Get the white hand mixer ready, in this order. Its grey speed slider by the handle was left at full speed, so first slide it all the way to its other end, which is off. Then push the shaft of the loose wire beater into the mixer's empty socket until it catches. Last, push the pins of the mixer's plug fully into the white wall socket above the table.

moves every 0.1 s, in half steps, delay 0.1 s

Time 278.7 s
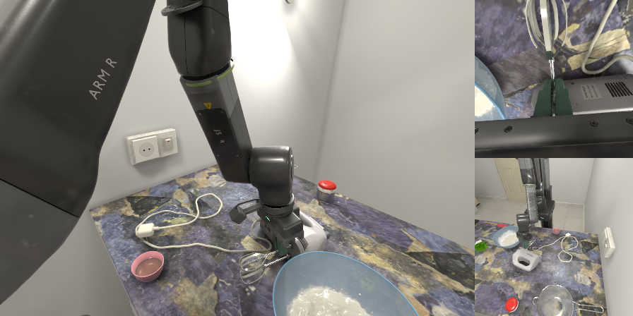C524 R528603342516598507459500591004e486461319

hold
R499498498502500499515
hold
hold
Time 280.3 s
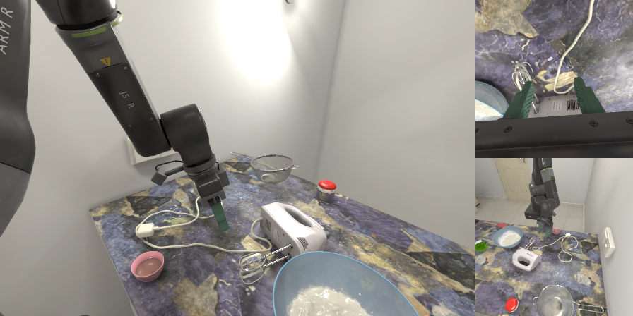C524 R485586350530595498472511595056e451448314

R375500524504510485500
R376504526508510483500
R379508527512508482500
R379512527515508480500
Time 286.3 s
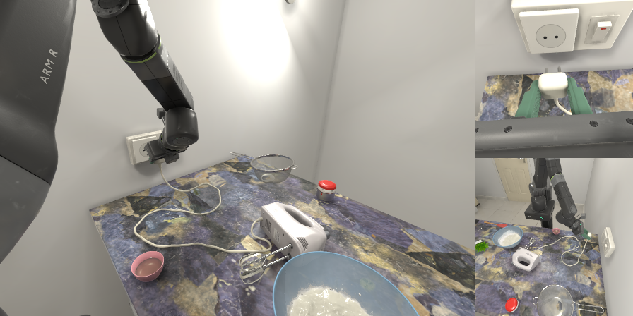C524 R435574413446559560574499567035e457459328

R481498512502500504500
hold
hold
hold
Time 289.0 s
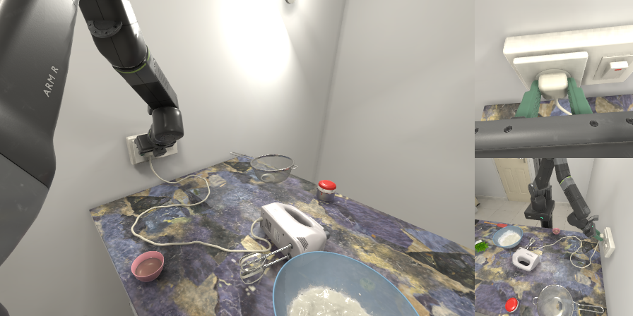C524 R423574425445557561575500567035e449464334

R496496500
R497496499
R497496499
hold
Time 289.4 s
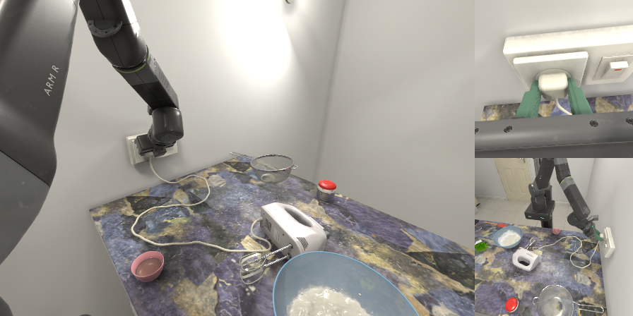C524 R423574425445557561575500567035e449463334

R496496500
R496496500503500501521
hold
hold
R497496499
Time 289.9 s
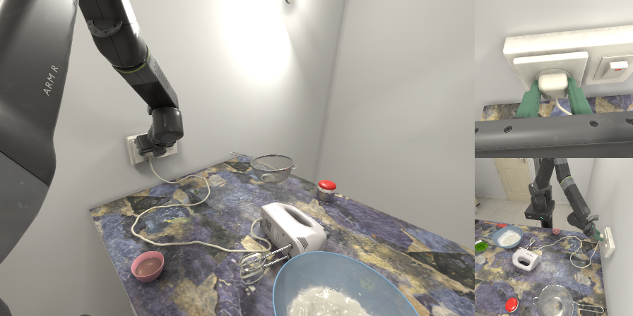C524 R423574425445557561575500567055e449464334

hold
hold
R501496493
R514484481
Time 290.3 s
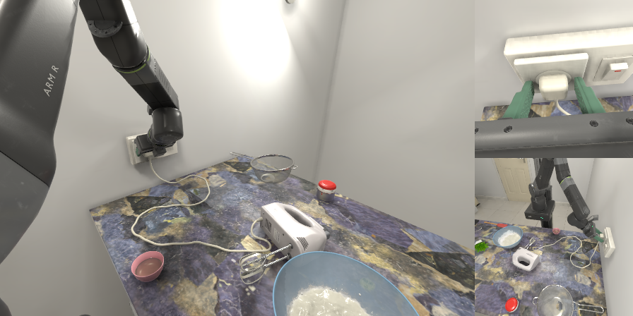C524 R423573425445556562575500567056e450463334

R529468466
R540452452
R546444445
R545440448
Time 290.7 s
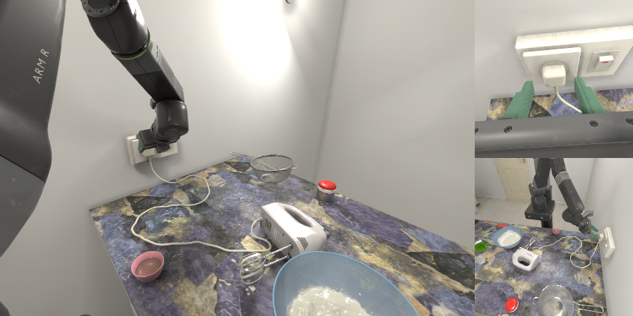C524 R431565416445556562575500567056e453455324

R541442454
R531454465
R517470475
R510486487
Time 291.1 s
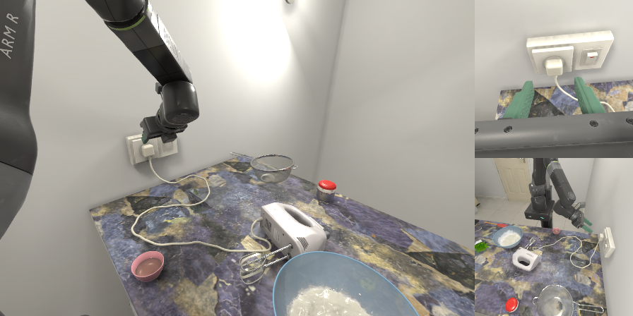C524 R437555409445556562575500567056e455449314

R504494494
hold
hold
hold
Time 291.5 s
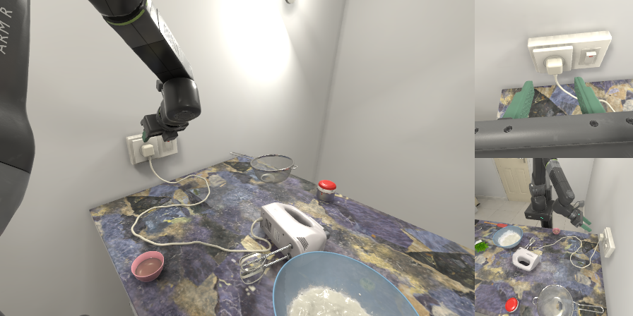C524 R438554408445556562575500567056e455448313

hold
hold
hold
hold
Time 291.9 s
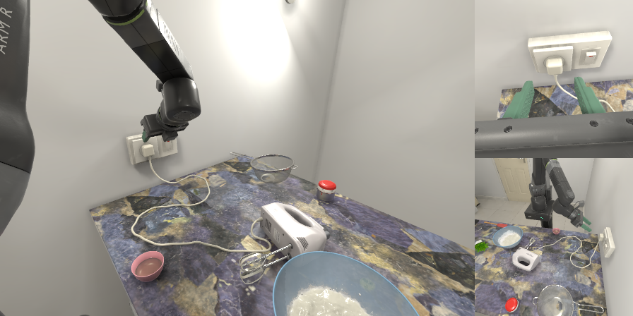C524 R438554408445556562575500567056e455448313

hold
hold
hold
hold
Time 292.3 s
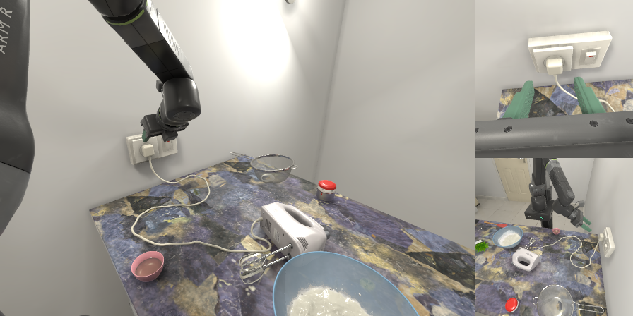C524 R438554408445556562575500567056e455448313

done
